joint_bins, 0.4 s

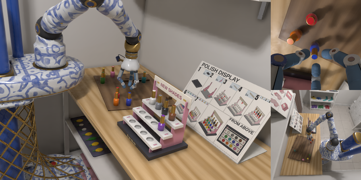R joints -101 -55 -115 124 -69 53 44, 394 -168 112, 0 1 -100, 97 -25 0, 26, tips 0 -21 147, 18 11 147, -18 11 147. Torso joints 588. Base. Camera -201 -1143 626, 50 76 -42, 86 -51 10

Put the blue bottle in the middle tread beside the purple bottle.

134 125 133 126 128 133 96 46 128 128 128 128 128 128 128 128 128 128 128 128 128
